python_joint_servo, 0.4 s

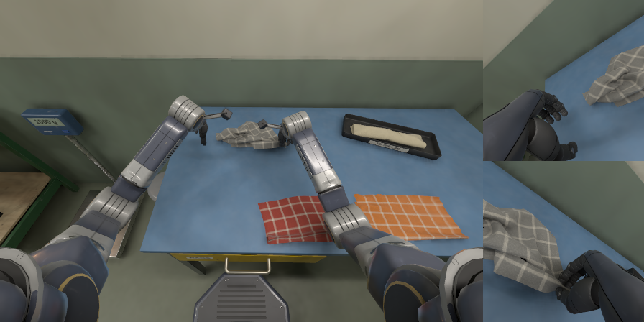R joints 14 42 -34 72 4 -74 30, 642 -169 895, 1 0 -100, 98 -18 1, 0, tips 16 43 122, 21 57 125, 4 55 125, -13 51 122, -27 54 109. L joints 24 52 -55 87 16 -87 44, 606 143 973, 5 1 -100, -98 -17 -5, 46, tips 15 -17 124, 21 -77 125, 4 -77 125, -13 -78 122, -28 -80 109. Torso joints 608. Base. Head 0 52. Camera 110 0 1462, 61 0 -79, 0 -100 0
right.servo_j([0.243, 0.735, -0.594, 1.258, 0.078, -1.297, 0.521])
right.gripper.move(0.000)
right.move_thumb(0.016, 0.043, 0.122)
right.move_index(0.021, 0.057, 0.125)
right.move_middle(0.004, 0.055, 0.125)
right.move_ring(-0.013, 0.051, 0.122)
right.move_little(-0.027, 0.054, 0.109)
left.servo_j([0.417, 0.914, -0.954, 1.516, 0.277, -1.519, 0.764])
left.gripper.move(0.046)
left.move_thumb(0.015, -0.017, 0.124)
left.move_index(0.021, -0.077, 0.125)
left.move_middle(0.004, -0.077, 0.125)
left.move_ring(-0.013, -0.078, 0.122)
left.move_little(-0.028, -0.080, 0.109)
torso.move(0.608)
base.move(0.000, 0.000, 0.000)
head.move(0.000, 0.908)

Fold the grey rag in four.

right.servo_j([0.341, 0.694, -0.584, 1.320, 0.159, -1.291, 0.348])
right.move_thumb(0.017, 0.053, 0.118)
right.move_index(0.020, 0.049, 0.122)
right.move_middle(0.004, 0.053, 0.123)
right.move_little(-0.028, 0.054, 0.109)
left.servo_j([0.327, 0.933, -0.973, 1.478, 0.265, -1.539, 0.846])
left.move_thumb(0.015, -0.016, 0.124)
left.move_ring(-0.013, -0.079, 0.122)
left.move_little(-0.028, -0.081, 0.109)
